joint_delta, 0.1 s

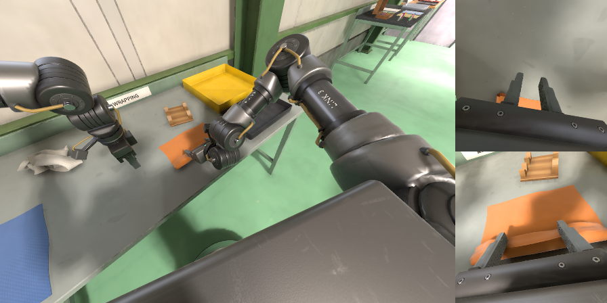R joints 99 14 -127 124 -41 -69 -17, 549 -63 37, 80 29 -53, 34 -94 0, 89. L joints 113 20 -117 104 -67 16 102, 519 164 86, 0 0 -100, 94 34 0, 29. Torso joints 634. Base. Head -22 52. Camera 120 -28 523, 57 -23 -79, -37 -93 0

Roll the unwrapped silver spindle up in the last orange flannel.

R501509486503556496452500 B500500500
